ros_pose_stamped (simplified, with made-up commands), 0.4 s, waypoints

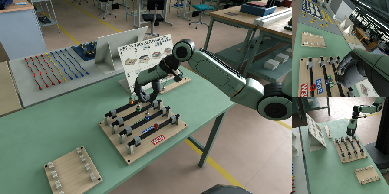R 648 122 210, 1 -1 -100, 90 44 0, 14, tips 19 40 149, 27 73 150, 5 73 150, -16 74 145. Base. Camera 321 621 709, 43 -64 -63, -82 -57 2
pose: {position: {x: 0.6476, y: 0.1215, z: 0.2103}, orientation: {x: 0.530, y: 0.848, z: -0.002, w: 0.004}}
gripper: {position: 0.0140}
thumb: {thumb_x: 0.0193, thumb_y: 0.0396, thumb_z: 0.1486}
index: {index_x: 0.0271, index_y: 0.0727, index_z: 0.1501}
middle: {middle_x: 0.0053, middle_y: 0.0727, middle_z: 0.1497}
ring: {ring_x: -0.0161, ring_y: 0.0736, ring_z: 0.1453}
base: {forward: 0.0000, left: 0.0000, turn_left: 0.000}

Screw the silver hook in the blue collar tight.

pose: {position: {x: 0.6437, y: 0.1190, z: 0.2098}, orientation: {x: 0.286, y: 0.958, z: 0.002, w: 0.002}}
gripper: {position: 0.0137}
thumb: {thumb_x: 0.0194, thumb_y: 0.0399, thumb_z: 0.1489}
index: {index_x: 0.0271, index_y: 0.0719, index_z: 0.1493}
middle: {middle_x: 0.0053, middle_y: 0.0731, middle_z: 0.1499}
ring: {ring_x: -0.0161, ring_y: 0.0735, ring_z: 0.1453}
base: {forward: -0.0002, left: 0.0000, turn_left: 0.000}
